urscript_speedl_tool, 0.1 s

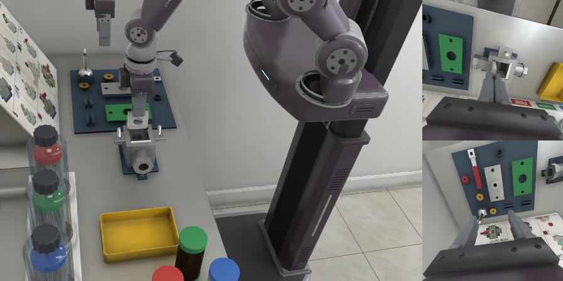R -204 651 1153, -1 100 0, 26 0 -97, 66. L -78 708 909, 0 100 0, 27 0 -96, 6. Base. Camera 1698, 9 65 76, 99 -14 0

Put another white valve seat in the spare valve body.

speedl(in_tool([0.000, 0.000, 0.000, 0.00, 0.00, 0.00]), a=5) # right
rq_move(75) # right
speedl(in_tool([-0.001, -0.001, 0.020, 0.00, 0.00, 0.00]), a=5) # left
rq_move(255) # left
set_base([0.000, 0.000, 0.00])
